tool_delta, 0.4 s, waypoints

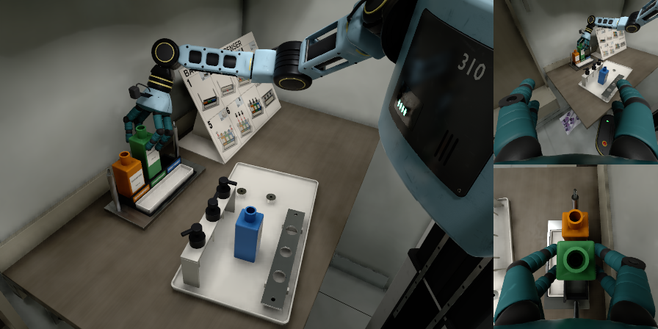R -231 497 691, -26 83 -49, -88 0 47, 44, tips 19 -30 130, 19 30 131, -19 30 131, -19 -30 131. L 44 269 52, -43 37 82, 90 8 44, 112, tips 19 66 131, 19 -66 131, -19 -66 131, -19 66 131. Base. Camera 1506, 3 63 78, 100 -5 0

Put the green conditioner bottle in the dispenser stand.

R493500510500500500485t500515497i500476493m500477493r500523493 L500500500500500500500 B500500500
